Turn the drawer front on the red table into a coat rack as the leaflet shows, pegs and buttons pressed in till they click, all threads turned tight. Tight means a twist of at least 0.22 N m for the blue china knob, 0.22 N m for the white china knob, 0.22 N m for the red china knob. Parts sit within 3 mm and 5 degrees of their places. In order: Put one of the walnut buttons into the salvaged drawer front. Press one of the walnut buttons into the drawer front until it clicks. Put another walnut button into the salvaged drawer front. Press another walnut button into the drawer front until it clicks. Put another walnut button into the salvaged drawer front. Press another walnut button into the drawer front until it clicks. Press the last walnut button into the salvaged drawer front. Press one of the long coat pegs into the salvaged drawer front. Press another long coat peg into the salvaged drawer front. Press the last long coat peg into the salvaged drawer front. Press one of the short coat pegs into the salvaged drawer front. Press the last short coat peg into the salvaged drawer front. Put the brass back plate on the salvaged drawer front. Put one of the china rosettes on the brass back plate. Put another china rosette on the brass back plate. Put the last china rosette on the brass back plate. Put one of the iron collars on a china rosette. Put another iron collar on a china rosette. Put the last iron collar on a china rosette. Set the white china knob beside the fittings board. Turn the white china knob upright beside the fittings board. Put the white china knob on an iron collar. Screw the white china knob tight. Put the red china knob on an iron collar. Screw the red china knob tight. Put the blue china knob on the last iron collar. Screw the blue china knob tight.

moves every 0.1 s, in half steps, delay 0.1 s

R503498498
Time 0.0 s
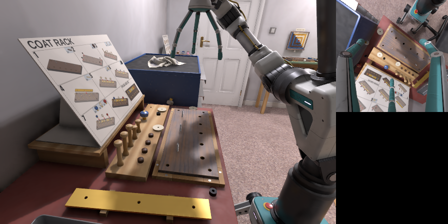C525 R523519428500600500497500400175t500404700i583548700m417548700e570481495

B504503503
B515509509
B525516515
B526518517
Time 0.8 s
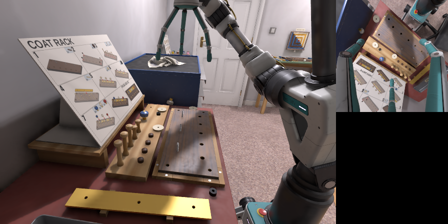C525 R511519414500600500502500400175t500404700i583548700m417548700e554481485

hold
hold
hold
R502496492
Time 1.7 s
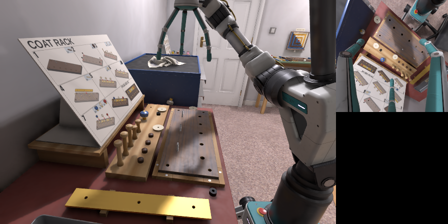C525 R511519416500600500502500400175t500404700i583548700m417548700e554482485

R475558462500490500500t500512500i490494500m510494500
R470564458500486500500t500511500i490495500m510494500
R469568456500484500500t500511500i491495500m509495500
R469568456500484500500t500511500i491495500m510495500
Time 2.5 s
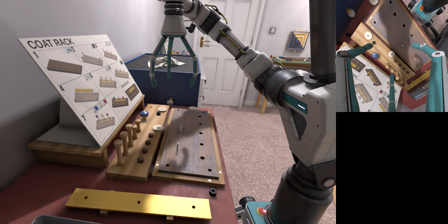C525 R500542402500600500518500402124t500433700i560534700m441534700e541488478

R469570456500484500500t500511500i490495500m510495500
R469570456501484502500t500511500i490495500m510495500
R469568456498484501500t500511500i490494500m510494500
R469568456498484501500t500512500i490494500m510494500
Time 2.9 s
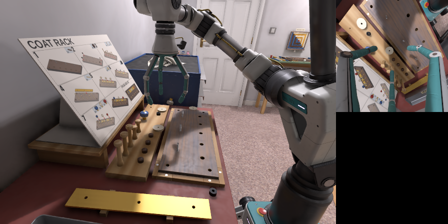C525 R494555394501600501528500404095t500447700i547527700m453527700e533492472

R467570457498484501500t500512500i490494500m510494500
R469570456501486502500t500512500i490494500m510494500
R475562462501488502500t500512500i490494500m511494500
R479552468499490503500t500513500i489494500m511494500
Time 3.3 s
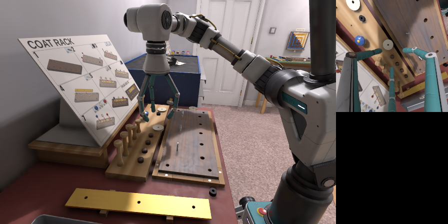C525 R488568386501600500536500407064t500463700i534520700m466519700e526498466

R488538479498494501500t500513500i489494500m511494500
R497524490t500506500i489494500m511494500e491512496
R500510496t500506500i495497500m505497500
Ri495497500m504497500
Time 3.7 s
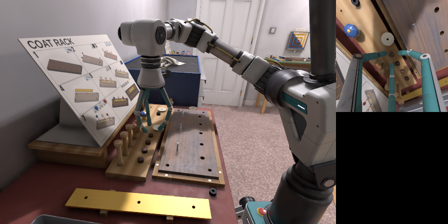C525 R486575383500600500540500408035t500476700i521512700m480512700e525500464

Rt500508498i492495497m508495497
Rt500501500i498498500m502499500
Rt500499500
hold
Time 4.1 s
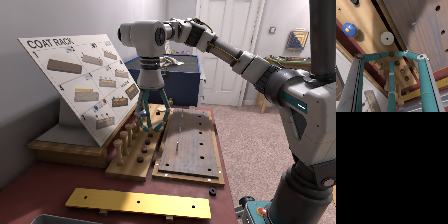C525 R486575383500600500540500408023t500482699i516509699m485509699e525500464

hold
R503496498
hold
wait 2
R502506496
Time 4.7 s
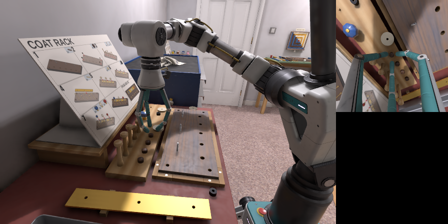C525 R486575383500600500540500408027t500480699i517509700m483510700e525500464

R501514495
R501524495
R502526496
R503524498
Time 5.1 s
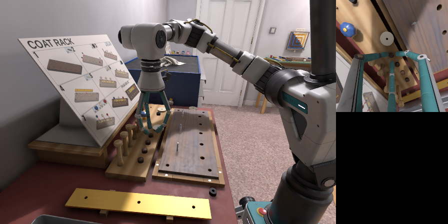C525 R486578383500600500540500408027t500480699i517509700m483510700e524501464

R502518499
R502510499
hold
hold
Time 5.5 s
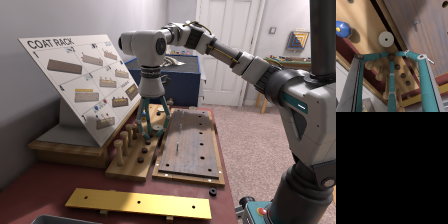C525 R486581383500600500540500408027t500480699i517509700m483510700e523502464

R502498499i500501500
R502496499
hold
Rt500502500i497499500m503498500
Rt500505500i496497500m505497500
Ri496497500
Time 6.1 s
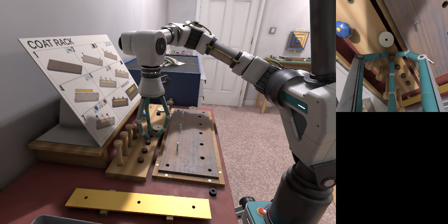C525 R486581383500600500540500408022t500482699i515509700m485509700e523502464

Rt500505500i496497500m505497500
Rt500505500i495497500m505497500
Rt500499500m501499500
Rt500502500i499499500m503498499
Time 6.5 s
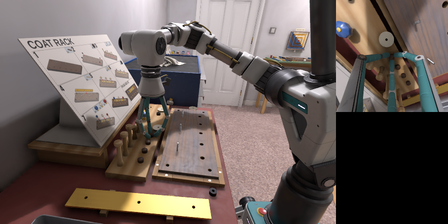C525 R486581383500600500540500408015t500485700i511506700m488507701e523502464

Rt500506498i494497498m508495497
Rt500511496i489494495m513492494
Rt500513495i486492493m516490493
Ri486492494
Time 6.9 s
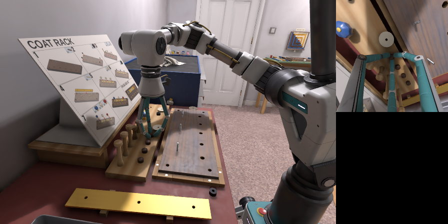C525 R486581383500600500540500408013t500486699i510506699m489507700e523502464

hold
hold
R502482496
R504468502
R518460529
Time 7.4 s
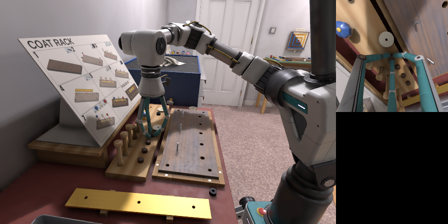C525 R486580383500600500540500408012t500487699i510506699m489507700e524501464

R533464562
R546472596
R555480614i487492495m514489494e566504605
R560486623
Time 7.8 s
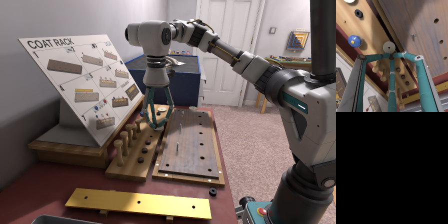C525 R491574395500600500540500408012t500487699i510506699m489507700e532501478

R562488626
R562488626
R561488624
R561488620
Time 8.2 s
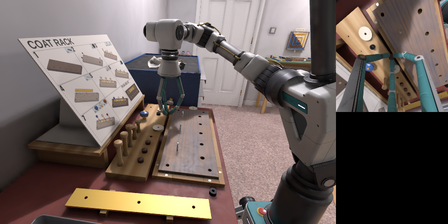C525 R502572418499600499540499408012t500487699i510506699m489507700e548505498

R556490613e591540578
R545494590
R532500560
R516504530
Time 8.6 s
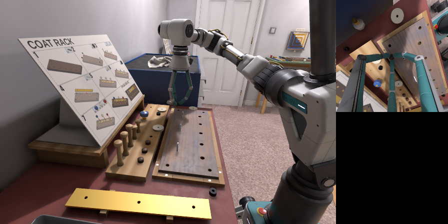C525 R511571437500600499540499408012t500487699i510506699m489507700e562512511

R508508509
R503506501m514488494
hold
hold
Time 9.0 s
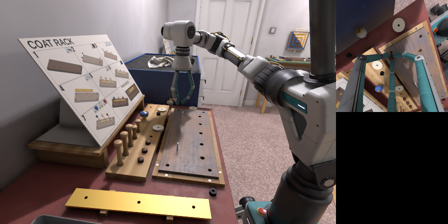C525 R512573440500600500540500408012t500487699i510506699m489507700e563513511

hold
R503506498
R502514499
R502520499
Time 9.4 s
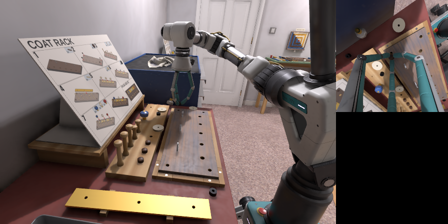C525 R512574440500600500540500408012t500487699i510506699m489507700e563514512

R502520499
R501518497
R501516497
R501512497
